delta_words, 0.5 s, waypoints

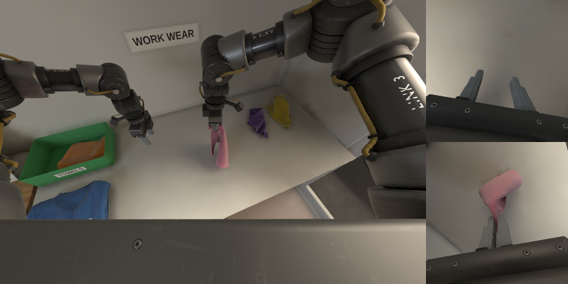R 8 457 388, 0 100 5, 0 5 -100, 5. L -295 535 387, 0 100 0, 0 0 100, 50. Base. Head 0 56. Camera 746, 0 83 56, 100 0 0

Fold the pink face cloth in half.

R right 28 down 18 away 1 tipnear 1 close 1 L right 7 B500500500
